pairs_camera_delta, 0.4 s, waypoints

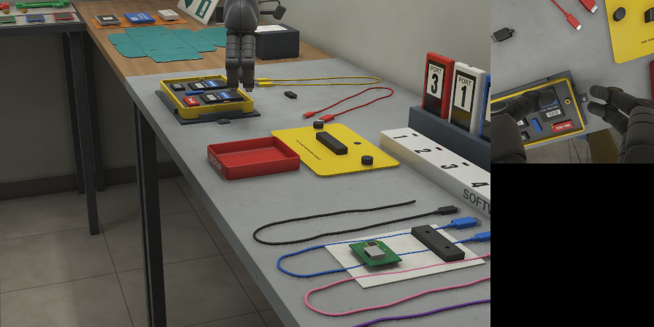R -6 -160 1348, 1 93 36, -4 36 -93, 53, tips 0 -38 162, 15 38 164, -15 37 164. Base. Camera 1278, -1 -93 -37

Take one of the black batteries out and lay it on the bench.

position x=-40 y=-14 z=+47 rotation rx=+0.6 ry=-16.6 rz=-6.2 grip=-1 thumb thumb_x=+0 thumb_y=-1 thumb_z=+1 index index_x=+0 index_y=+0 index_z=+0 | base forward=+0 left=+0 turn_left=+0.0
